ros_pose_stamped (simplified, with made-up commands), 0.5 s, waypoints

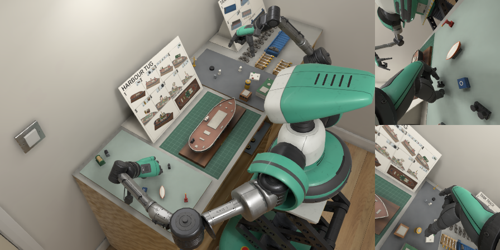R 468 -346 259, 1 1 -100, 100 -1 1, 72, tips 15 -12 123, 15 105 124, 6 44 74, -9 40 66, -21 39 60. L 520 279 26, 32 -39 -86, 72 69 -5, 17, tips 15 -25 124, 15 -69 125, 7 -43 72, -10 -41 64, -21 -39 58. Base. Camera 26 771 1155, 35 -53 -77, -84 -55 0
right_pose: {position: {x: 0.4683, y: -0.3460, z: 0.2587}, orientation: {x: 0.709, y: 0.705, z: 0.006, w: 0.001}}
right_gripper: {position: 0.0720}
right_thumb: {thumb_x: 0.0151, thumb_y: -0.0123, thumb_z: 0.1230}
right_index: {index_x: 0.0151, index_y: 0.1055, index_z: 0.1236}
right_middle: {middle_x: 0.0063, middle_y: 0.0439, middle_z: 0.0743}
right_ring: {ring_x: -0.0095, ring_y: 0.0404, ring_z: 0.0664}
right_little: {little_x: -0.0212, little_y: 0.0393, little_z: 0.0596}
left_pose: {position: {x: 0.5199, y: 0.2792, z: 0.0263}, orientation: {x: 0.376, y: 0.889, z: -0.123, w: 0.229}}
left_gripper: {position: 0.0165}
left_thumb: {thumb_x: 0.0146, thumb_y: -0.0248, thumb_z: 0.1241}
left_index: {index_x: 0.0150, index_y: -0.0692, index_z: 0.1253}
left_middle: {middle_x: 0.0065, middle_y: -0.0434, middle_z: 0.0724}
left_ring: {ring_x: -0.0096, ring_y: -0.0405, ring_z: 0.0636}
left_little: {little_x: -0.0210, little_y: -0.0386, little_z: 0.0581}
base: {forward: 0.0000, left: 0.0000, turn_left: 0.000}

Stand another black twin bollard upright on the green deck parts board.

right_pose: {position: {x: 0.4682, y: -0.3461, z: 0.2587}, orientation: {x: 0.709, y: 0.705, z: 0.006, w: 0.001}}
right_gripper: {position: 0.0717}
right_thumb: {thumb_x: 0.0149, thumb_y: -0.0120, thumb_z: 0.1231}
right_index: {index_x: 0.0154, index_y: 0.1057, index_z: 0.1242}
right_middle: {middle_x: 0.0063, middle_y: 0.0437, middle_z: 0.0748}
right_ring: {ring_x: -0.0096, ring_y: 0.0400, ring_z: 0.0668}
right_little: {little_x: -0.0209, little_y: 0.0389, little_z: 0.0598}
left_pose: {position: {x: 0.5160, y: 0.2835, z: 0.0359}, orientation: {x: 0.376, y: 0.889, z: -0.123, w: 0.229}}
left_gripper: {position: 0.0166}
left_thumb: {thumb_x: 0.0147, thumb_y: -0.0244, thumb_z: 0.1241}
left_index: {index_x: 0.0147, index_y: -0.0691, index_z: 0.1252}
left_middle: {middle_x: 0.0065, middle_y: -0.0434, middle_z: 0.0744}
left_ring: {ring_x: -0.0096, ring_y: -0.0405, ring_z: 0.0657}
left_little: {little_x: -0.0207, little_y: -0.0389, little_z: 0.0586}
